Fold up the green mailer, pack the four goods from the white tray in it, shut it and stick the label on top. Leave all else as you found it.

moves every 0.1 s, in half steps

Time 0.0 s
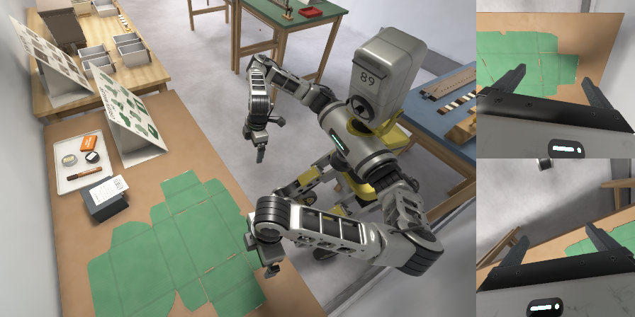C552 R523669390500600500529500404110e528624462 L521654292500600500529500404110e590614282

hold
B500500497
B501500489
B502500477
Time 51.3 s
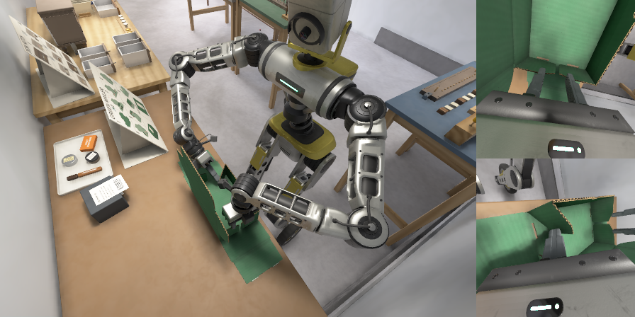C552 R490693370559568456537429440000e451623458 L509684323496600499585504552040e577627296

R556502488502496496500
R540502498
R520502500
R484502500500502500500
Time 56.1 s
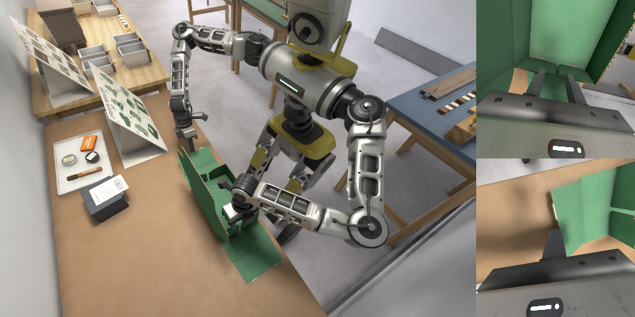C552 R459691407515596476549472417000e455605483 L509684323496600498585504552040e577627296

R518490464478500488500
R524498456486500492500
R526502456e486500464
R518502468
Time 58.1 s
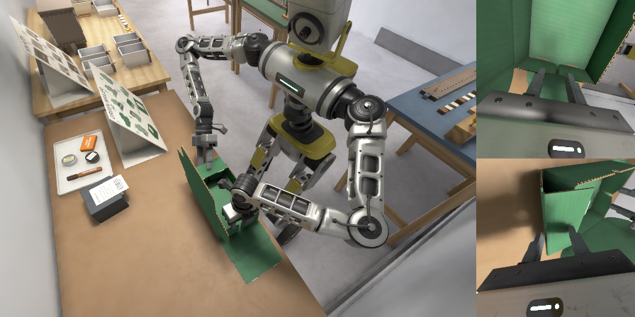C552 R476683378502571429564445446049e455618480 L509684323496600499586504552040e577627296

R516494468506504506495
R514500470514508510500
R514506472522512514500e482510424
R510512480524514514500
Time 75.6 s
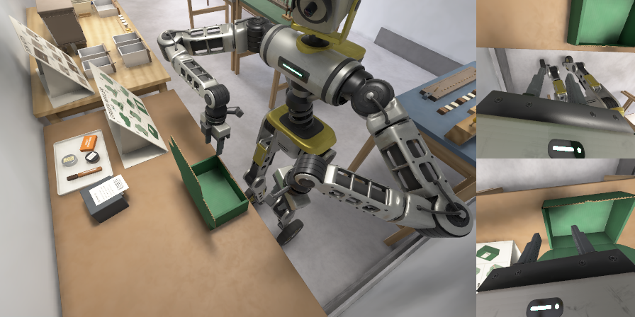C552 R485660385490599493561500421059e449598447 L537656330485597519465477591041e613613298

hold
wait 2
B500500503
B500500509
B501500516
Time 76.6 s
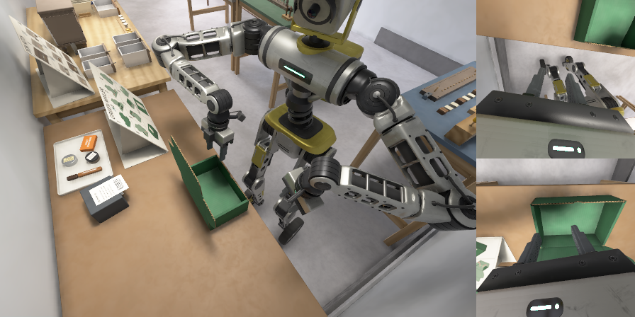C552 R488660377491599492569500427059e446598436 L545656327483597517457477587041e624613303

B501500546
L502500500 B501500551
B502500556
B502500561
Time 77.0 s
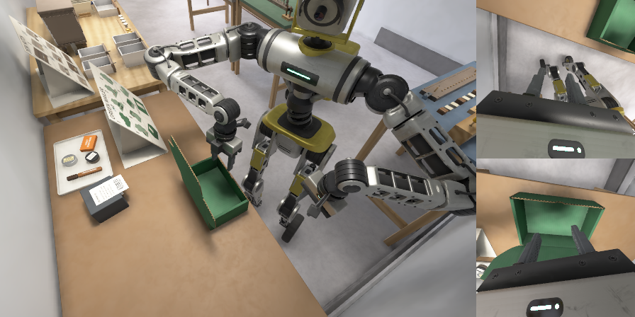C552 R494660365492599491579500438059e444598417 L558656325481597514444477580041e640613312

B502500565
R502500500 B502500569
B502500573
B503500576
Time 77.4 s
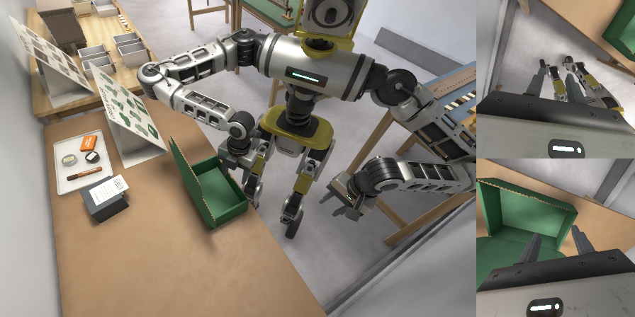C552 R504660352494599490588500453059e446598391 L574656324478597511431477568041e660613329

L502500500500498500500 B503500579
B502501581
B502501583
B503500584
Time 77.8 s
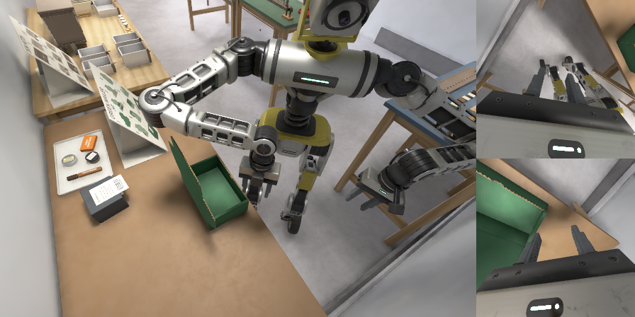C552 R523660337497599489598501479059e456598362 L599656329476597504414477547041e678612354

B503500585
B503500586
B502500586
B502500585
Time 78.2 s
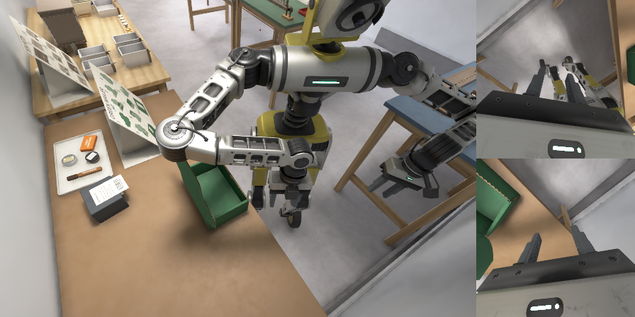C552 R544660327500599488600501505059e472598334 L619656339476597498405477523041e689612383

B502500583
B503500582
B503500580
B503501578
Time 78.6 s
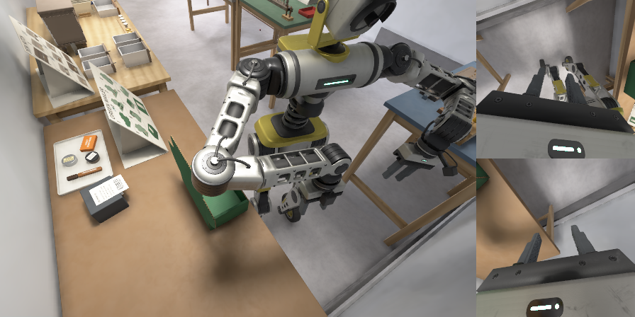C552 R566660324503599489596501529059e495598313 L636656353477597492403477499041e693612414

B502501575
L500500500 B502500572
B502500568
B502500564
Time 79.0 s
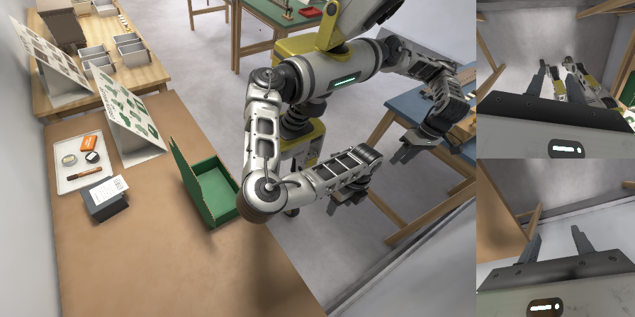C552 R584660325505599489588501547059e519598299 L646656367479597488405477480041e690612441

B502500559
B502500554
B501500549
L500500498 B501500544
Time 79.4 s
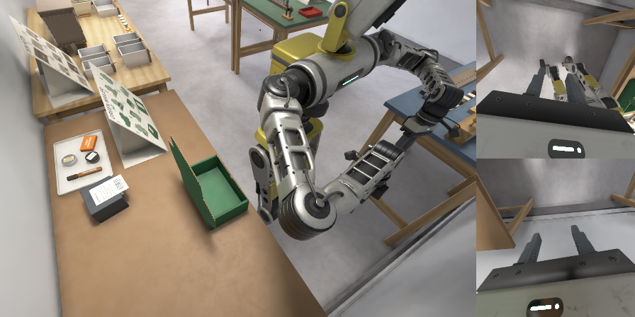C552 R600660329507599490578501563059e538598292 L653656383482597484410477462041e684612460

B501500538
B501500532
R500500498 B501500526
B501500520
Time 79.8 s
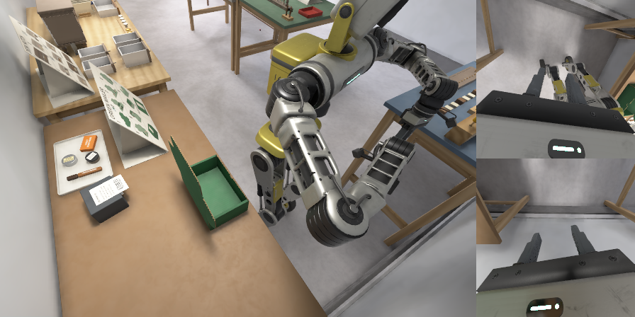C552 R608660333508599491571501571059e551598290 L656656391484597482414477454041e678613471

L500500498500502500500 B500500514
R498500500 B500500507
hold
hold
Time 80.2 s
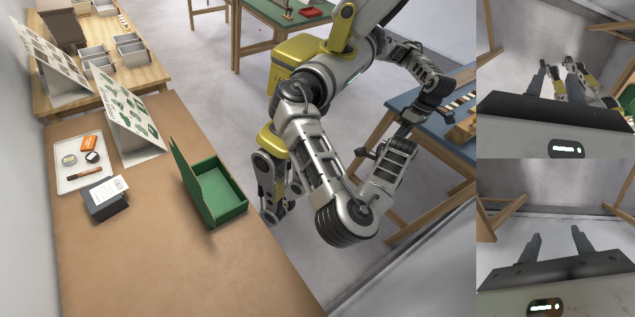C552 R610660334508599491569500572059e554598289 L657656393484597482415477452041e677613474

hold
hold
hold
B495500499
B487500496
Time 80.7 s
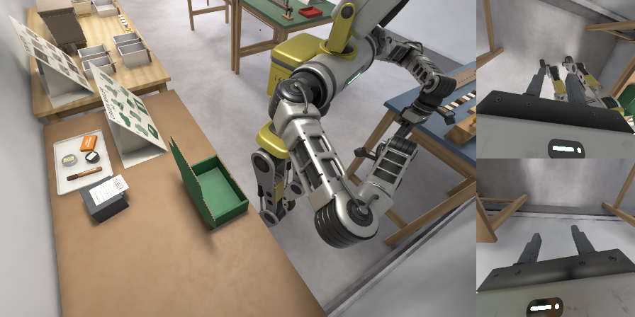C552 R610660334508599491569500572059e553598289 L657656393484597482415477452041e677613474

B478500493
B469500491
B460500489
B453501487
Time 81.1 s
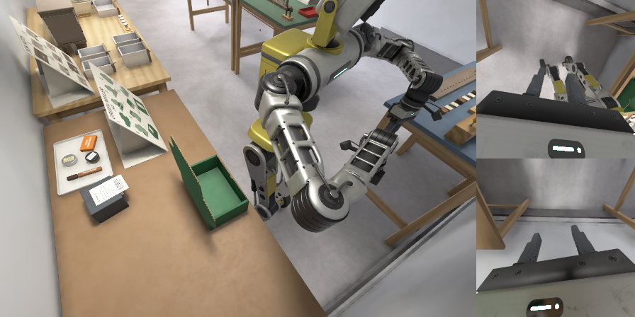C552 R601660340508599491571500571059e541598299 L649656399483597483414477454041e669613480

B447501484
B441501483
B436501482
B433501481
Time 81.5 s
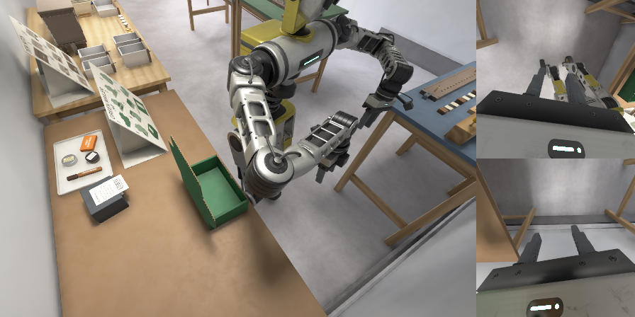C552 R578660358508599491574500567059e518598318 L629656414483597484412477459041e655613492

B431501479
B430502479
B431502480
L500500500 B432501480
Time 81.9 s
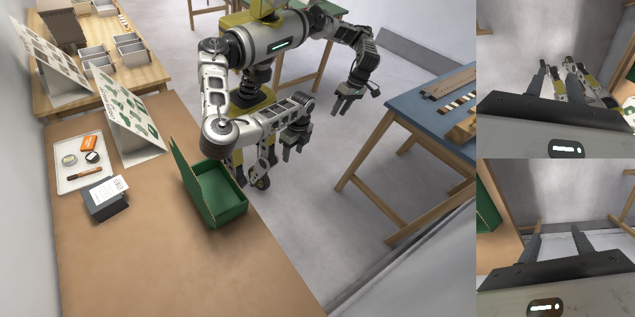C552 R553660379507599490578500562059e491598343 L607656432482597485409477464041e639613508

B435501481
L500500500 B438501482
B443501484
B450501485
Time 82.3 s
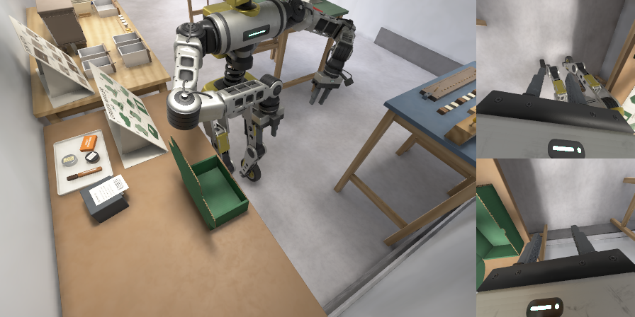C552 R532660399507599490582500558059e468598366 L589656449481597485408477469041e625613524

B457500487
B464500489
B472500492
B482500495
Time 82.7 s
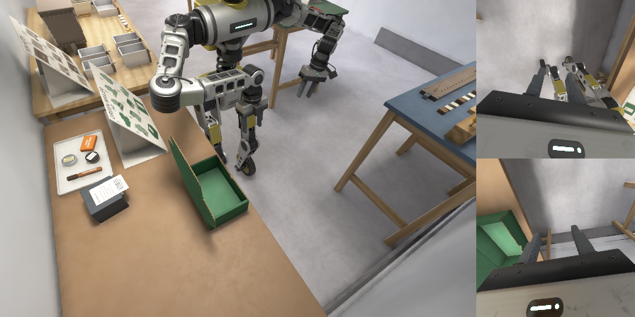C552 R520660412506599490584500555059e455598381 L579656459481597486407477473041e617613533

B491500498
B498500494
B503500482
L500500498 B505500466
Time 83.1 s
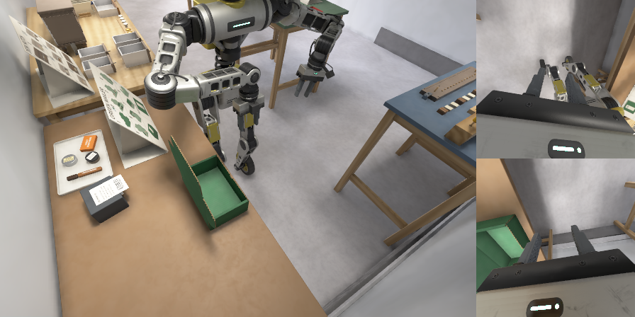C552 R518660413506599490584501554059e451598383 L578656460480597486406477474041e617613531

R498500498 B507500451
L498500498 B508500440
B509499434
B509499433
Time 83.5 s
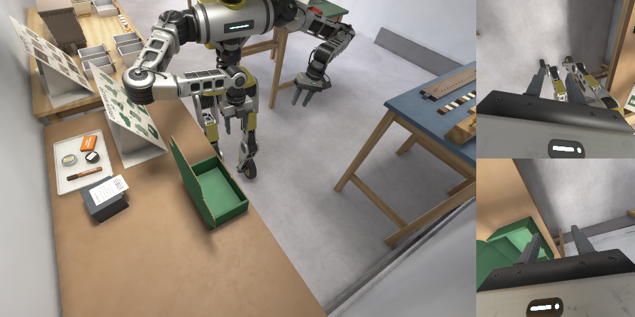C552 R504660407504599489593501538059e434598389 L571656442478597490403477491041e623613507

B509499437
B507500445
B506500457
B504500473
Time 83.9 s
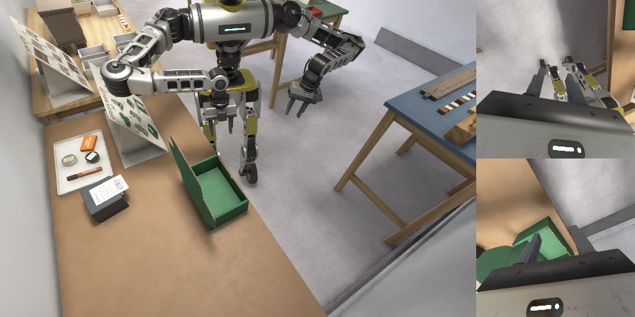C552 R490660403502599488598500522059e418598398 L562656427477597494403477507041e624613482

hold
R502500500 L502500502
hold
hold
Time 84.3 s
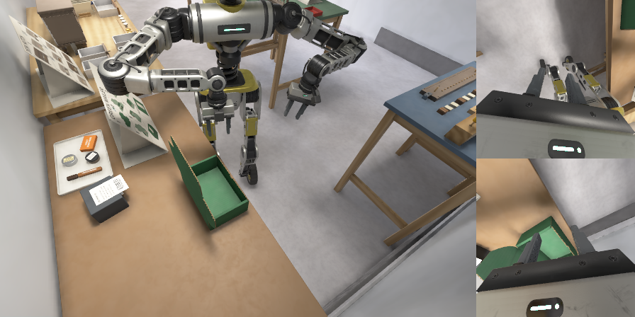C552 R489660403502599488598500520059e417598399 L561656425477597494403477509041e624613480

hold
R446472484502510502500
R392444470504522506503
R366434466504526506500
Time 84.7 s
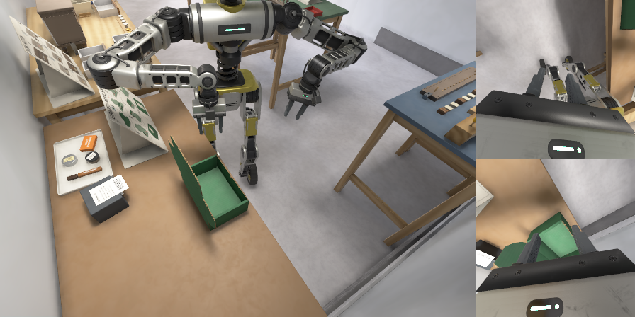C552 R478654400499599489599502512062e406594403 L561656425476597494403477509041e624613480

R368434468506526508500
R368434466506528508500
R368442462504530508500
R366466454502536502500
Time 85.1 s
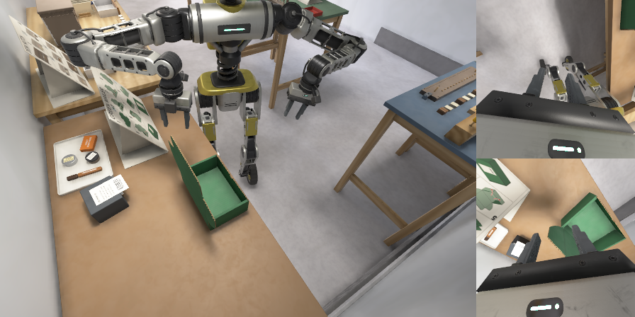C552 R453642394494600493600506495062e386588421 L561656425476597494403477509041e624613480

R366490444498544498503
R368516438494552494500
R372534434490556492500
R372542432488556492500
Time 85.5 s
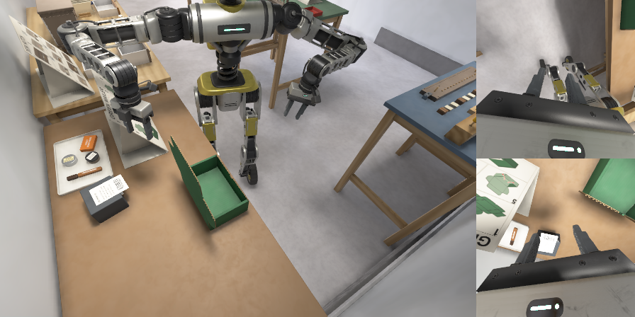C552 R422643380496600493590501457065e376589438 L561656425477597494403477509041e624613480

R372544430488556492503
R374544428488556492500
R372544432490558492500
R368546454490560498500
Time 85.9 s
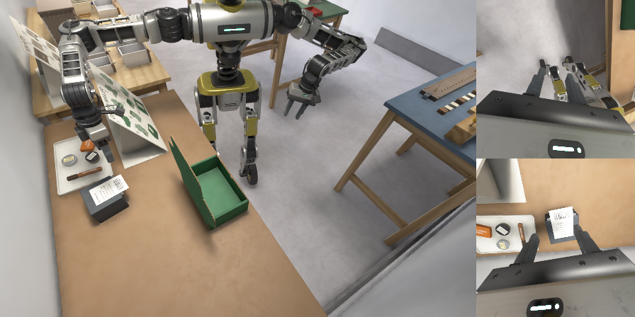C552 R394652366498599486564491424068e375591442 L561656425477597494403477509041e624613480

R364550483492564504504
R366552526498566512500
R372554560506568520500
R374554578508568524500
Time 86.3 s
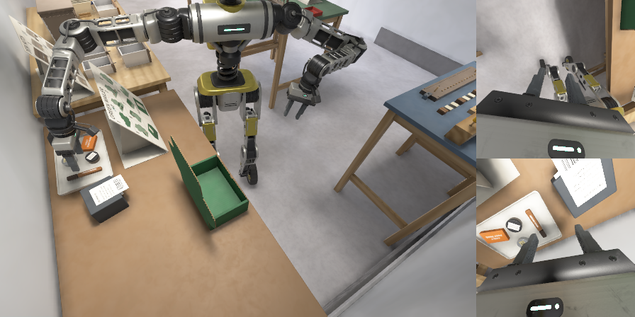C552 R366663370484598490522494403072e373591446 L561656425477597494403477509041e624613480

R378552582508566524504
R380550586508566522500
R384550582508562522500
R402542570508554518500
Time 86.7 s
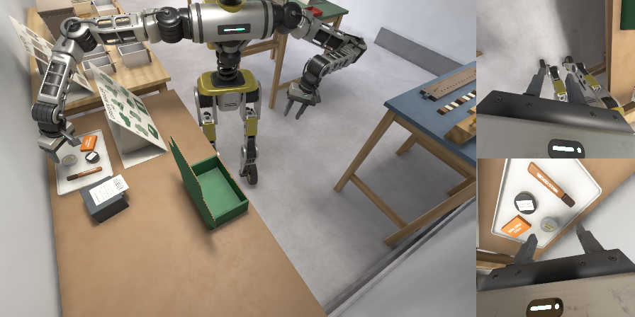C552 R340674389467594508474500404076e373592448 L561656425477597494403477509041e624613480

R426532554506542514500
R458516530502524508500
hold
R500500500500500502500
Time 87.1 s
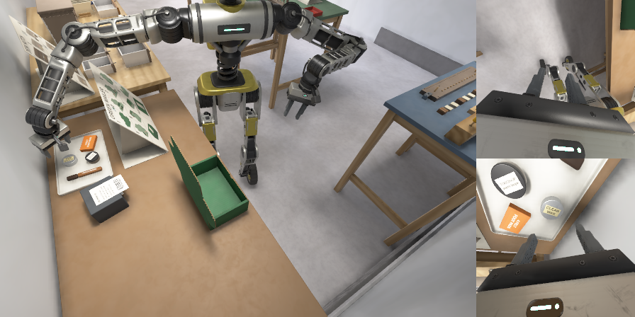C552 R330678396464592518455500411076e374594445 L561656425477597494403477509041e624613480

hold
R500500500
R500502500500496500500
R502520500500476500500
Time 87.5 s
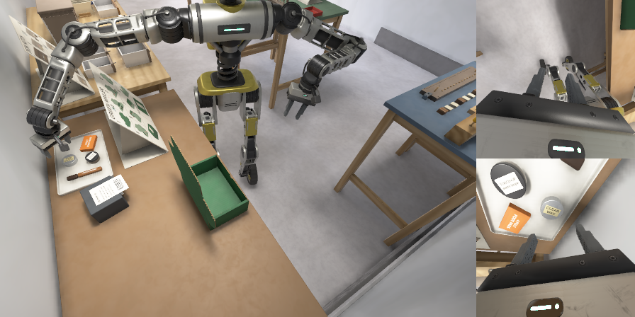C552 R330679396463591517456499410076e374594445 L561656425477597494403477509041e624613480

R502540500502456500496
R502548498502450500500
R504550496500452500500
R504554498498470498500
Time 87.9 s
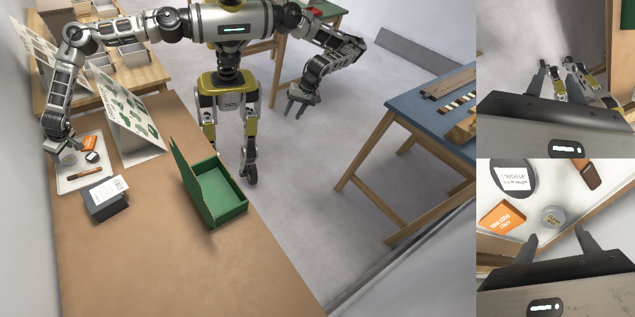C552 R330687396459591507484500401072e373594447 L561656425477597494403477509041e624613480

R502554500
R500544500500498500500
R500532500500500500470
R500516500
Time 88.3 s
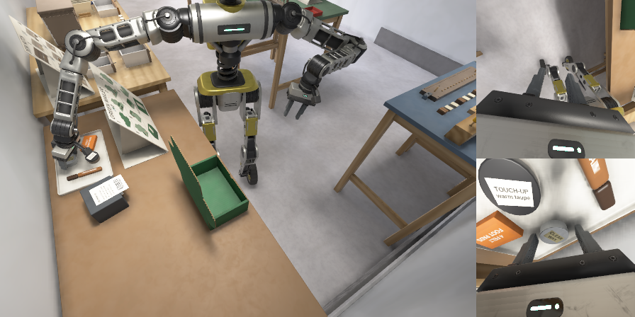C552 R331698396460592503493500400061e375598443 L561656425477597494403477509041e624613480

R500504500
hold
hold
hold
R510446496
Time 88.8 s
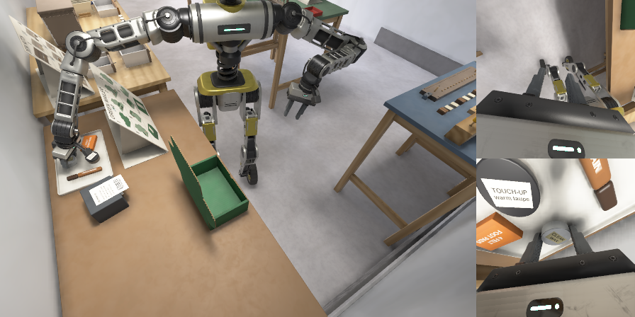C552 R331698396460591502493499400054e375599442 L561656425477597494403477509041e624613480

R526392486500500498500
R558386466494504492500
R594416446490506486500
R610434434490506484500
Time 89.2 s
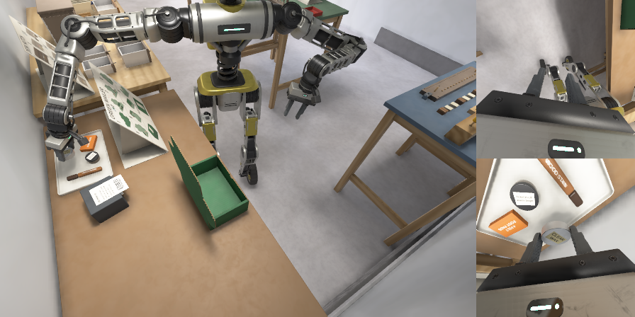C552 R343678389465594499491496401054e372590451 L561656425477597494403477509041e624613480

R616438430490506482500
R618438430490506482500
R618440430490504482500
R618440432488504482500
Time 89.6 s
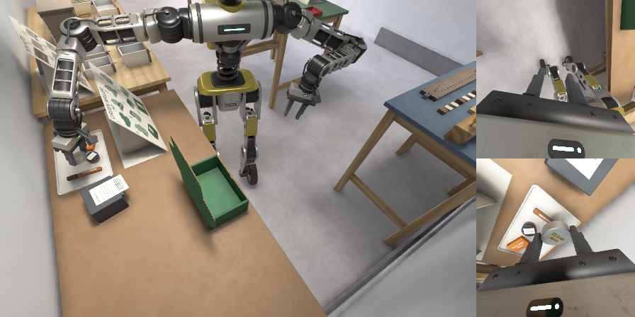C552 R367665374477597493486490402054e373591446 L561656425477597495403477509041e624613480

R618442434488504482500
R622442442490504484500
R626444460492502484500e516500456
R628454500502492492500e516494464
